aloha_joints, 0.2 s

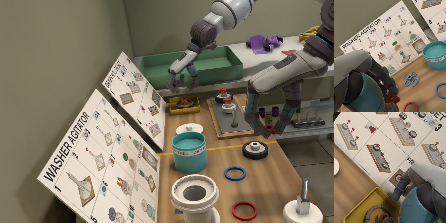R joints 12 111 5 104 86 -31 29, 722 -548 53, 1 0 -100, 100 1 1, 22, tips 24 28 134, 25 86 135, 9 55 85. L joints 129 50 -80 123 64 -76 57, 710 93 185, 7 -2 -100, -95 30 -7, 11, tips 21 -40 153, 34 -75 155, 9 -67 154. Torso joints 281. Camera 1015 590 502, -17 -90 -41, -96 24 -13
[2.260, 0.881, -1.404, 2.139, 1.123, -1.318, 0.994, 0.09, 0.021, -0.040, 0.153, 0.034, -0.075, 0.155, 0.009, -0.067, 0.154, 0.205, 1.946, 0.089, 1.823, 1.499, -0.539, 0.515, 0.18, 0.024, 0.028, 0.134, 0.025, 0.086, 0.135, 0.009, 0.055, 0.085, 0.281]

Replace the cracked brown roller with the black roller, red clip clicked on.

[2.260, 0.881, -1.404, 2.138, 1.123, -1.318, 0.993, 0.00, 0.020, -0.050, 0.150, 0.032, -0.065, 0.152, 0.009, -0.066, 0.154, 0.241, 1.978, 0.086, 1.902, 1.439, -0.569, 0.633, 0.16, 0.024, 0.030, 0.133, 0.025, 0.086, 0.135, 0.009, 0.055, 0.092, 0.281]
